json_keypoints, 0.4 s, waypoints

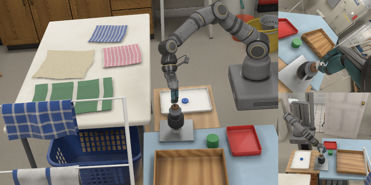R 460 310 191, 0 0 -100, -4 100 0, 13, tips 13 26 104, 18 49 105, 3 52 105. Base. Camera 467 1647 1221, 8 -80 -59, -99 -3 -10
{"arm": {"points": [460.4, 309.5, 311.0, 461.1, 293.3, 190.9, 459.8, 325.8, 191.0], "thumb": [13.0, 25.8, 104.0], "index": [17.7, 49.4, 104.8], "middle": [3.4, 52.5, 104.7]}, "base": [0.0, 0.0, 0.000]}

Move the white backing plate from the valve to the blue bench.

{"arm": {"points": [404.3, 302.3, 316.1, 416.6, 303.0, 196.3, 414.8, 322.8, 197.9], "thumb": [13.5, 27.9, 104.1], "index": [17.0, 46.2, 104.0], "middle": [3.4, 52.4, 104.7]}, "base": [0.1, 0.0, 0.000]}
